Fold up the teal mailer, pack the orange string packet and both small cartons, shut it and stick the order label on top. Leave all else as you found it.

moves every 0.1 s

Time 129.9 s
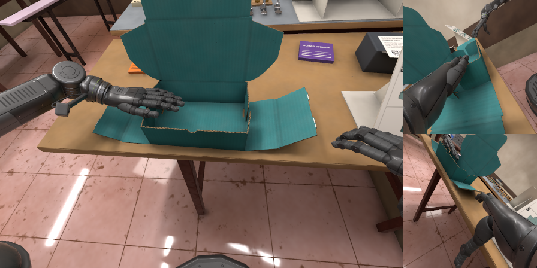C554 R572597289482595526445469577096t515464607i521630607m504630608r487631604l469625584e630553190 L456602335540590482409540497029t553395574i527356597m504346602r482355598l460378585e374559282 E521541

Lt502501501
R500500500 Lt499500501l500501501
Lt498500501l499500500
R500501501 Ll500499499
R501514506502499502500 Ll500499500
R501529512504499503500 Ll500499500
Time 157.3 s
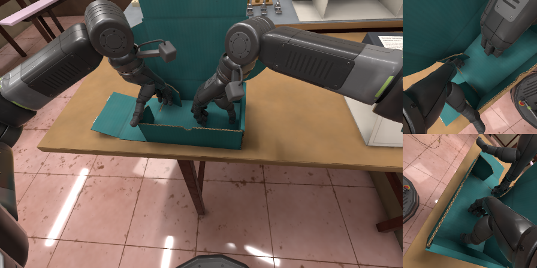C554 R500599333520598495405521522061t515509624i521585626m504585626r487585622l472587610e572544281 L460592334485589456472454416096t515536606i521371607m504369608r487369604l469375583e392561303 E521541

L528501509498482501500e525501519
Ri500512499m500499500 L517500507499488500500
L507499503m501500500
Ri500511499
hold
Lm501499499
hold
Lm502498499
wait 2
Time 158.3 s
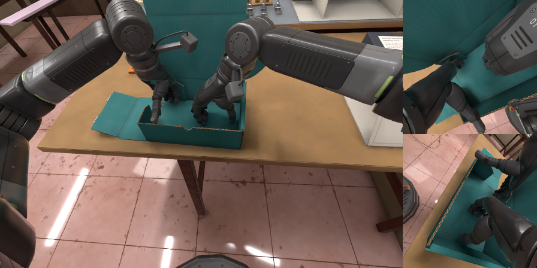C554 R501599333520598495405520523061t515509624i521585626m504585626r487585622l472587610e572544281 L468592336494588453489452413096t515536606i521371607m503370609r487369604l469375583e399561308 E521541

L497482495501508500500m502498498e496490499
Ri500510499 L493465491504514499500e490479496
Rm500500499 L486460489508519497500e482478489
L478468490509522496500e473485480
L470474491510523496500
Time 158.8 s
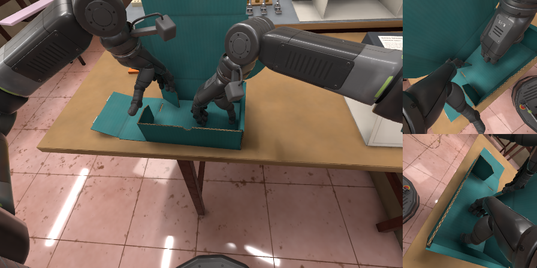C554 R500599333520598495405520523061t515509624i521586625m504584625r487585622l472587610e571544281 L462579333486592464466461414096t515536606i521371607m505369607r487369604l469375583e392554303 E521541

L464477491510523495500m499501501
L453487491509520494500
L442496492508517494500
Ri500509500 L435503492508515494500
L435506491508514493500
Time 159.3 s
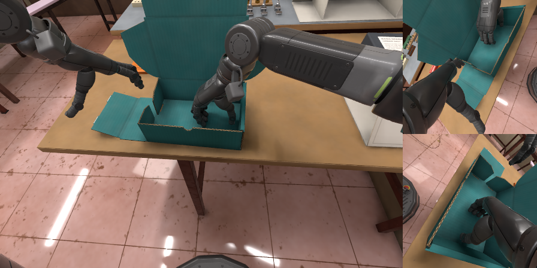C554 R501599333520598495405521523061t515509624i521585625m504584625r487585622l472587610e572544281 L437574330487598484435480427096t515536606i521371607m504369608r487369604l469375583e370548274 E521541

L438512488510512490500e476478413
L442519486511509488500e486486416
L445527484513506486500e495496424
L448532483513504485500e500509434
L449535482514503485500e503522445
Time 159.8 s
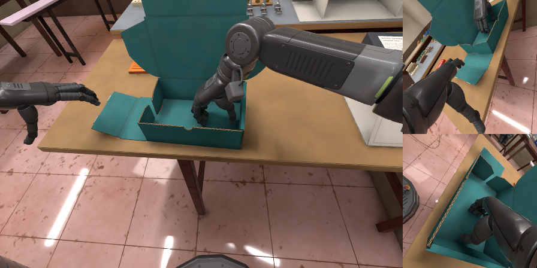C554 R501599333520598495405521523061t515509624i521585625m504584625r487585622l472587610e572544281 L408586323508600505424510436096t515536606i521371607m504370608r487369604l469375583e363543234 E521541

L454536484513503485500e505532460
L468540492511503487500
L484544501508502490500
Ri501509500 L498544509506501493500
L506540510505500495500
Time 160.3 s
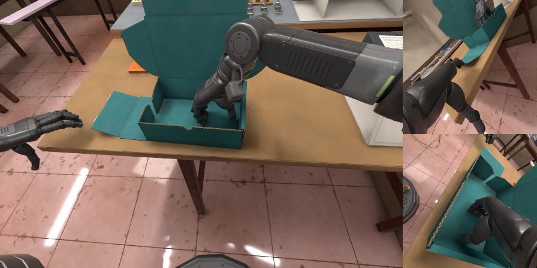C554 R501598333520598495405521523061t515509624i521585625m504584625r487585622l472587610e572544281 L394606321530593523427538443096t515536606i521371607m504370608r487369604l469375583e365558224 E521541

L522524506503500497500
Ri501509501m500500501 L537509501
L544498499
L545494498
L544489498500500501500
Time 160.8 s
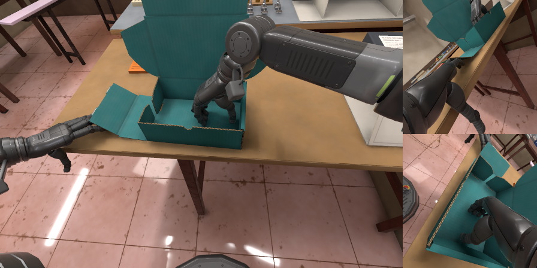C554 R501598333520598495405520523061t515509624i521585626m504584626r487585622l472587610e572544281 L411612323532591525428541444096t515536606i521371607m504370608r487369604l469375583e365559226 E521541

L542485498499500502500
Ri501509499 L541480498498501503500
L540476499497501504500i502498499
L537477499496501505500i503498499
Ri501509499 L530483499497500505500
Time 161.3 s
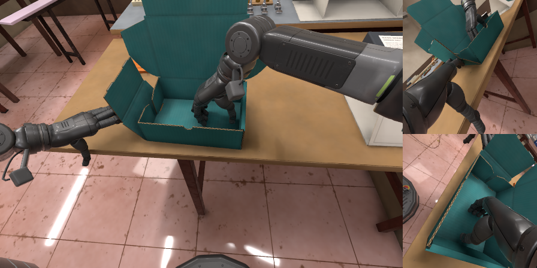C554 R501598333520598495405521523061t515509624i521585626m504584626r487585622l472587610e572544281 L431602322527594521426534442096t515536606i520371608m504370608r487369604l469375583e363546234 E521541

L506496499499500502500
L480508500502500498500i502498498
Ri501508499 L465514501503500496500
L463513500i502498499
L464506501
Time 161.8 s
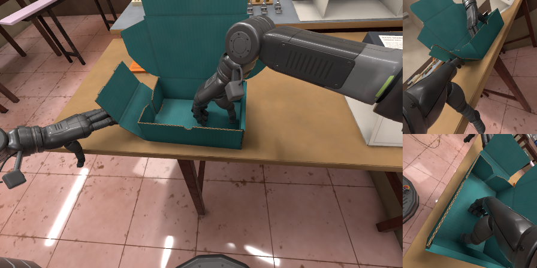C554 R501599333520598495405521523061t515509624i521585625m504584625r487585622l472587610e572544281 L423605322529593522427536443096t515536606i522369606m504370608r487369604l469375583e364550230 E521541

Rm500501500 L464497502i499500500
L464490504498500502500i498502501
Rm500501500 L466485505497500503500
Rm500501500 L471479506496500505500
Ri500507501 L477475507496500506500
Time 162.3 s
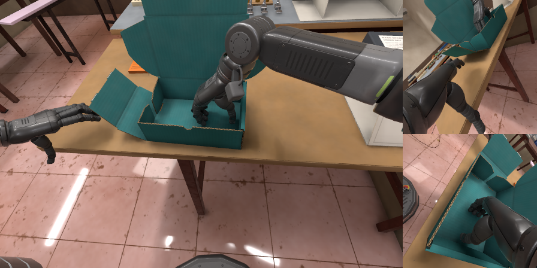C554 R501599333520598495405521523061t515509624i521585625m504584625r487585622l472587610e572544281 L405600324525595519425532442096t515536606i521370607m504370608r487369604l469375583e364551227 E521541

L487482505
Rm500501500
hold
hold
L501499500
Rm500499500 L501498501500501500500t500497503i500503503m500503503r500503503l501503503
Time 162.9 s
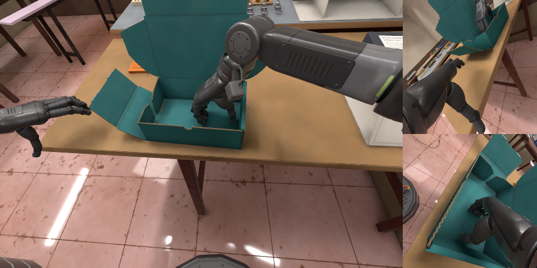C554 R501598333520598495405521523061t515509624i521585625m504585625r487585622l472587610e572544281 L401595325522596517424528441096t515536606i521370607m504370608r487369604l469375583e364549229 E521541

L501494509499508501500t500492507i500508507m500508507r500508507l502507508
L501490519499515502500t500488510i500512510m500512510r500512510l502509510
Ri501507500 L502488525499518502500t500490508i500512509m500512509r500512509l502508508
L503487526499519502500t500493505i500513508m500513508r500512508l501510508
L507486527499521502500t500495502i500513507m500513507r500512507l500511509
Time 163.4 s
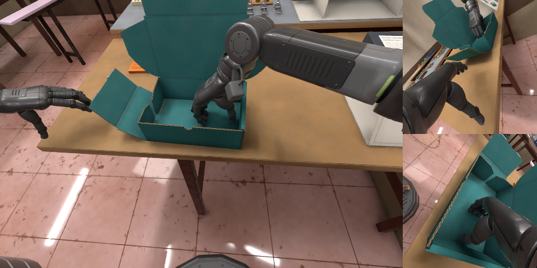C554 R501598333520598495405521523061t515509624i521585626m504585625r487585622l472587610e572544281 L402591333523597510412525461096t515524617i521386619m504385620r487384617l472387596e363550246 E521541

L511485530499524502500t500496502i500511506m500512505r500512505l500510507
L518485531499525502500t500496503i500510504m500511503r500512503l500510506
L525485532500526502500t500494504i500510502m500510501r500510501l501508505
L532487527500524501500t500492504i500509501m500512500r500512500l500505503
L535488520500520498500t500490504i500511500m500511500r500512500
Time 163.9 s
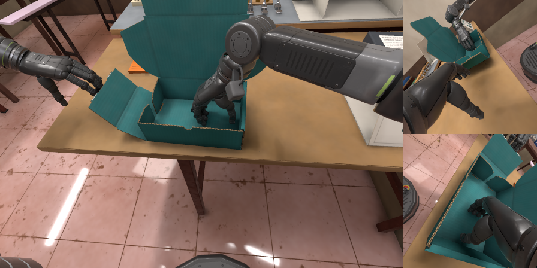C554 R501598333520598495405520523061t515509624i521585626m504585625r487585622l472587610e572544280 L412584348523597499403523502096t515515622i521403626m504404625r488403622l472401605e372549277 E521541

L539490509499513494500t500487503i500511500m500511500r500511500l500504502
L541492499499507490500t500489502i500509500m500505500r500505500l501508503
L542495494498503486500t500490500i500504500m500504500r500503500l501510503e503501505
L543495493497501482500t500490500i500502500l500505502e501500501
L542497493496500478500t500490500l500503501e501503501
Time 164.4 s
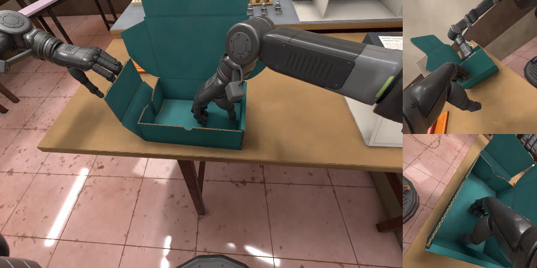C554 R501599333520598495405520523061t515509624i521585626m504585625r487585622l472587610e572544281 L433581349541591493410542515068t515498625i521415626m504415625r488414622l473411609e377549286 E521541

L541500493496500477500i500505500m500503500r500501500e502511502
L535504494497500482500t501481499i500512499m500506499e502518501
L529507495498500488500t502470496i500517498m500508499e503522502
L525509495499500492500t500503499i500494500m499496500e503523501
L526509495501499501500e503515502
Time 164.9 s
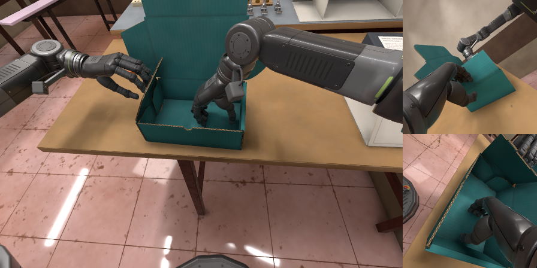C554 R501599333520598495405520523061t515509624i521585626m504585625r487585622l472587610e572544281 L451582347565575489426566512033t516473623i521427625m504423624r488415622l473413610e378558287 E521541

L529510494502500513500t499518501
Ri500508499 L529510494503500522500i500491500
L522510495504500526500i500497500
L516508497505500527500i501500500m501500501
L512507498505500526500i500501500
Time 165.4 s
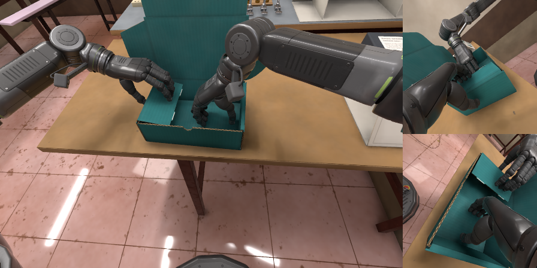C554 R501599333520598495405520523061t515509624i521585625m504584625r487585622l472587610e572544281 L462588345536593493408536515062t515491624i521414625m504414625r488415622l473413610e381558292 E521541

L508504499503500518500
Ri500507501m500501501 L503502499502500508500i500501500m500501500
Lm500502500
hold
hold
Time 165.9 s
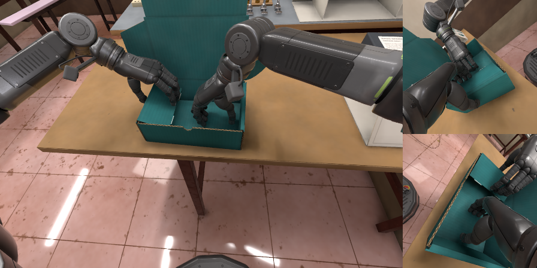C554 R500599333520598495405520523061t515509624i521585625m504584626r487585622l472587610e572544281 L463589345520598497403521516062t515492624i521415625m504414625r488415622l473413610e383557295 E521541

Rm500501500 L499504501500501504500i500502500m500501500r500502500
L497509501501502508500i500505500r500505500l500504500
L496511502501502508500i500501500m499500500r500505500
Rm500501500 L495510502501502506500t500491500i500503500m500502500r500504500l500505499
L496509502501503505500
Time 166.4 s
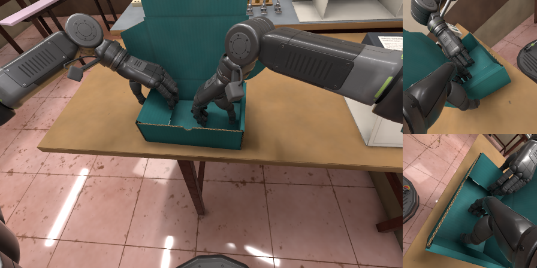C554 R500599333520598495405520523061t515509624i521585625m504585625r487585622l472587610e572544281 L461593346511599497402511519058t515490624i521417625m504415625r488420622l473418609e385557296 E521541

Rm500501500 L497508502502503505500t500492500i500504500m500503500r500502500l500502500
L498507502501501505500t500495500i500505500m500504500r500503500l500503500
L498505501501500505500t500495500i500505500m500504500r500504500l500504500
L499504501501500504500i500506500m500504500r500504500l500504500
L499503501501500503500t500496499i499506499m500504499r500504500l500504500
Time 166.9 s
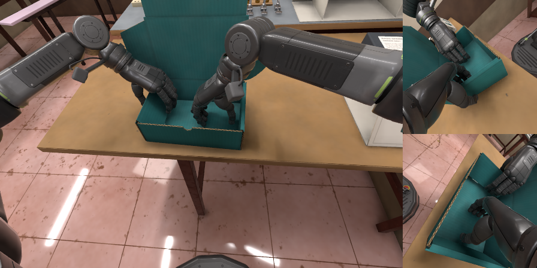C554 R500599333520598495405520523061t515509624i521585625m504585625r487585622l472587610e572544281 L460597347503600499402504521044t515480624i521421625m504420625r488424622l473422609e386558298 E521541

L498502501501500503500t500496499i499506499m500504499r500504500l500504500
L498501500t500496500m500503500r500504500
L498500500t500497500i500504500m500502500l500502500
L498500500500500501500i500505500m500502500r500503500l500502500
L498500500t500497499i500505500m500503500r500501500l500503500
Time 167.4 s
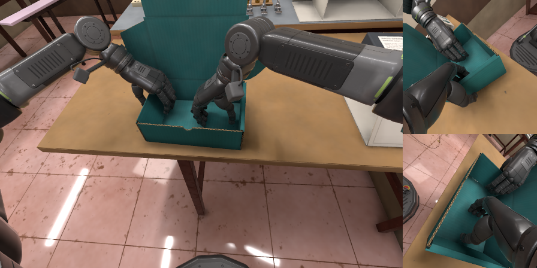C554 R500599333520598495405520523061t515509624i521585625m504585625r487585622l472587610e572544281 L458598347500600499402500521033t515474624i521426625m504425625r488429622l473427609e387558298 E521541

L499500500t500496499i500506500m500503500r500502499l500503500
L499500500t500495499i500506499m500503500
Lt500494499i500507499m500504499l500502500
Lt500494499i500508499l500502500
Lt500494499i500508499m500504500l500502500
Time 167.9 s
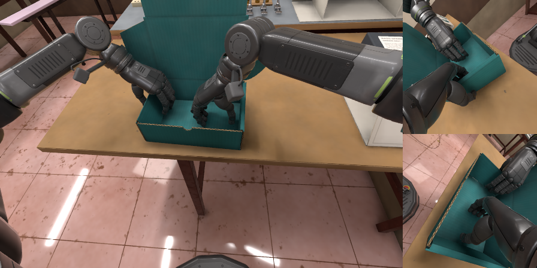C554 R500599333520598495405520523061t515509624i521585625m504585625r487585622l472587610e571544281 L458598347500600499402500521024t516468622i521429625m504429625r488430621l473431609e387558298 E521541

Ri501507500m500500499 Lt501494498i499509498m500504499l500502500
Lt501493498i499510498m500505499l500502500
Lt501492498i499511498m500505499r500501500l500502500
Rm500500501 Lt501491498m500505499
Ri500507500 Lt501489497i500511497m500505499l500501500
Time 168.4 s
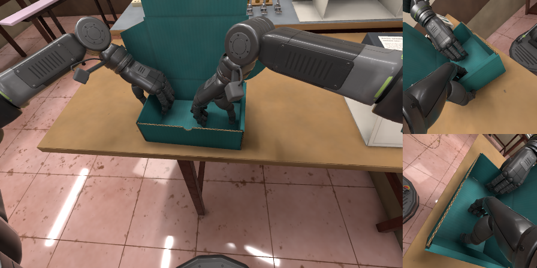C554 R500599333520598495405520523061t515509624i521585625m504585625r487585622l472587610e571544281 L458598347500600499402500521019t516466622i521431625m504432625r488431621l472434609e387558298 E521541

Lt501488496i500512497m500506499r500501500l500502500
Lt501487496i500513497
Ri500507500 Lt501486495m500507498r500501500
Lt501484495i499514497r500501500l500501500
Lt502483494i499515496m500507498r500502500l500501500
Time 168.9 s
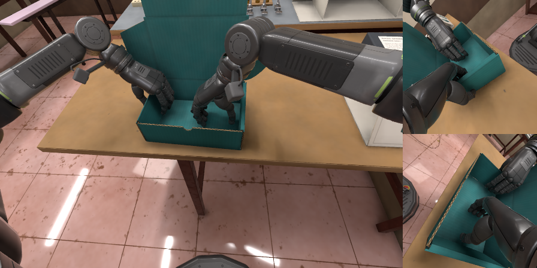C554 R500599333520598495405520523061t515509624i521585625m504585625r487585622l472587610e572544281 L458598347499600499402500521017t516465622i522433626m504433625r488432621l472436609e387558298 E521541

Lt502482493i499516495m500508497l500501500
Lt502480492i499517494m500509497r500502500l500502500
hold
Lt502479491r500502500
Lt502478491i499517495r500502500
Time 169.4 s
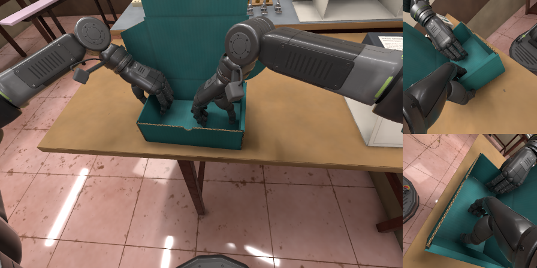C554 R500599333520598495405520523061t515509624i521584625m504585625r487585622l472587610e572544281 L458598347499600499402500521014t515464622i521434625m504435625r488435621l472438609e387558298 E521541

Lt503477490i499518494m501509497r500502500
Lt503476490i499518494r500503499
Rm500500499 Lt503474489i499519494m501509497l500501500
Lt503473488i499519493m500509496
hold
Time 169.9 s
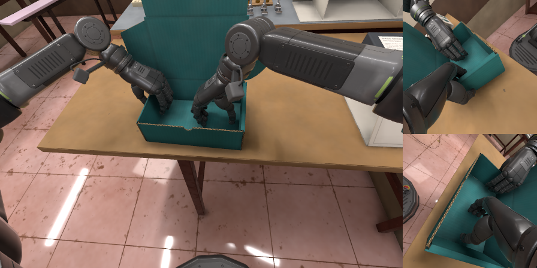C554 R501599333520598495405521523061t515509624i521584625m504585625r487585622l472587610e572544280 L458598347499600499402499521011t516463622i522436626m504436625r488437621l472439609e387558298 E521541

Ri500508500m500500501 Lt503472486i498520492m500510496r500502500
Rm500500501
R502505498
R501489500 Lt503477490i500517494m501508497
R500470500500501499500 Lt503481492i501515495m501507497
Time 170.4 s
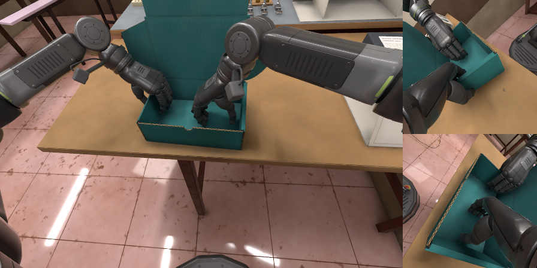C554 R501598333521598495405522522063t515509624i521589626m504585625r487585622l472587610e572543280 L458598347499600499402500521008t515460622i520437625m504437625r488437621l472439609e387558297 E521541

R497455496502501505500i500501500e504480497 Lt503485494i501514495m500506497
R495454488503499512500i500495500e518486492 Lt502486495i500513496
R495461483504498518500i500494500 Lt501487496
R496469482504498520500i500495500 Lt501488496i499512496m500505498
R498482487503499514500
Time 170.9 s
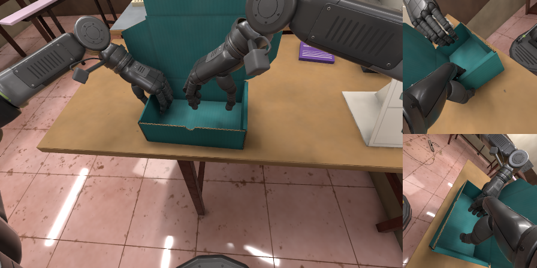C554 R498578328499600500402499522061t515509624i521586625m504585625r487585622l472587610e582539276 L458598347500600500402500521009t515461622i521437626m504437625r488438621l472439609e387558297 E521541

R499493494501499506500 Lt501488495
Li499511496
Lt501489496
hold
hold
hold
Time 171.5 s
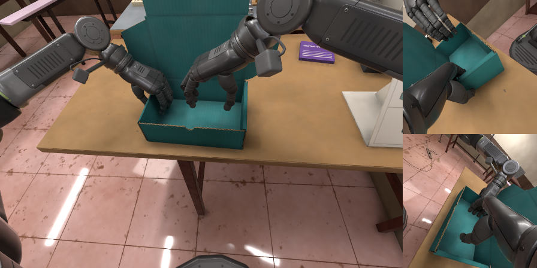C554 R497576327494600501402494521061t515509624i521585626m504585625r487585622l472587610e584541275 L458598347499600499402500521009t515462622i520437625m504437625r488438621l472439609e386558297 E521541

R501500498
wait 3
Rt503502501i500503500
Rt528517500i501515498m500510501r500504500
Rt550541488i503534490m500529500r499519499l498507497
Rt550562470i504544480m500548491r497541491l494518492
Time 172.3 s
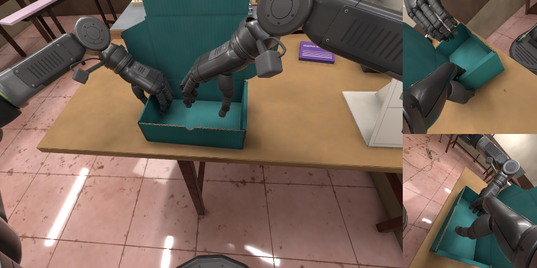C554 R497576326494600501402494521059t544525624i522602623m504597627r487592622l472589609e584541275 L458598347499600499402500521009t515462622i520437625m504437625r488438621l472439609e386558297 E521541

Rt521571456i504537479m501548483r496546482l491526485
Rt492557461i503521485m501533482r497532483l491527479
Rt483532478i502509492r498515489
Rt490510494i501501499m500508492r499507493l498506494
Rt496498504i498464518m500484510r500498502
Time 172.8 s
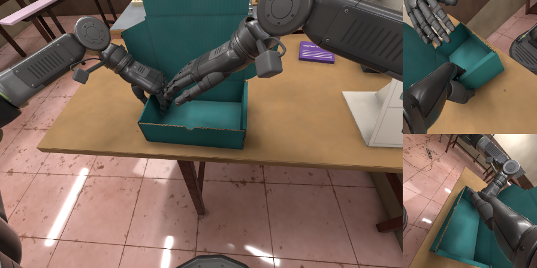C554 R497576326494600501402494521027t560601575i527639601m505649607r483640602l461621587e584541275 L458598347499600499402500521009t515462622i520437625m504437625r488438621l472439609e386558297 E521541

Rt497485515i495417506m500428517r502454519l502480514
Rt489475521i494410465m501396482r506407500l510437512
Rt477469520i496444448m501419445r507409458l516420480
Rm501465447r504449438l512443455
Rt488489504i500499488l508481457
